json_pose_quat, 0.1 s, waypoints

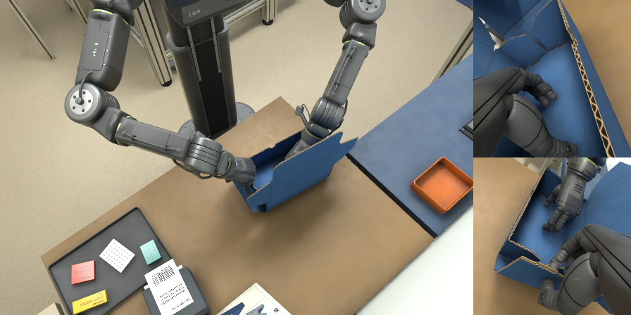R 530 -148 109, -3 -14 -99, 19 97 -14, 0, tips 13 25 92, 17 36 88, 6 38 53, -9 37 48, -18 35 43. L 530 24 14, 0 0 -100, -34 94 -1, 57, tips 12 -1 104, 19 -72 105, 5 -70 104, -8 -34 54, -18 -33 49. Base. Camera 893 -281 938, -45 17 -88, 45 89 -6
{"right": {"position": [0.530, -0.148, 0.109], "rotation": [0.006, -0.098, -0.993, 0.070], "gripper": 0.000, "thumb": [0.013, 0.025, 0.092], "index": [0.017, 0.036, 0.088], "middle": [0.006, 0.038, 0.053], "ring": [-0.009, 0.037, 0.048], "little": [-0.018, 0.035, 0.043]}, "left": {"position": [0.530, 0.024, 0.014], "rotation": [0.002, -0.172, 0.985, -0.003], "gripper": 0.057, "thumb": [0.012, -0.001, 0.104], "index": [0.019, -0.072, 0.105], "middle": [0.005, -0.070, 0.104], "ring": [-0.008, -0.034, 0.054], "little": [-0.018, -0.033, 0.049]}, "base": [0.000, 0.000, 0.000]}

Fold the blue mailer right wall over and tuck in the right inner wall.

{"right": {"position": [0.533, -0.180, 0.088], "rotation": [-0.002, -0.098, -0.995, -0.018], "thumb": [0.016, 0.039, 0.082], "index": [0.020, 0.024, 0.078], "ring": [-0.009, 0.036, 0.048], "little": [-0.018, 0.034, 0.044]}, "left": {"position": [0.529, 0.025, -0.001], "rotation": [-0.002, -0.170, 0.985, 0.003], "gripper": 0.052, "thumb": [0.013, -0.007, 0.104], "index": [0.020, -0.071, 0.105], "middle": [0.005, -0.073, 0.105], "little": [-0.018, -0.033, 0.048]}}
